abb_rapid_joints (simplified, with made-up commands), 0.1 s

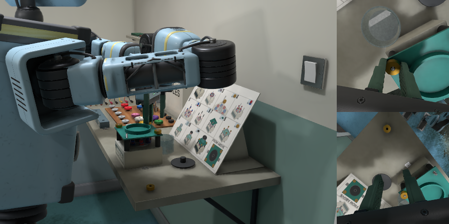R joints 108 36 -88 123 -81 92 -139, 342 -120 220, 0 0 -100, -71 70 0, 35. L joints 105 23 -103 97 93 -79 -164, 446 77 126, 0 0 -100, -84 -54 0, 23. Torso joints 509. Base. Camera -271 -1024 529, 57 78 -27, 81 -59 1
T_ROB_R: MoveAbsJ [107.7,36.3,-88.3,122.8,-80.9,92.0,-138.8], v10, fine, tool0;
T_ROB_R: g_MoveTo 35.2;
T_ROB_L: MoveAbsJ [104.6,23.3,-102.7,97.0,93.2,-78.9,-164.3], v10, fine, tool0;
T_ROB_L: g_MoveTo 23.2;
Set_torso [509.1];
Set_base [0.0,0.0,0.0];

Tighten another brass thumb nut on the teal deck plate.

T_ROB_L: MoveAbsJ [104.4,22.9,-102.5,96.7,93.3,-79.7,-146.8], v20, fine, tool0;
T_ROB_L: g_MoveTo 38.7;
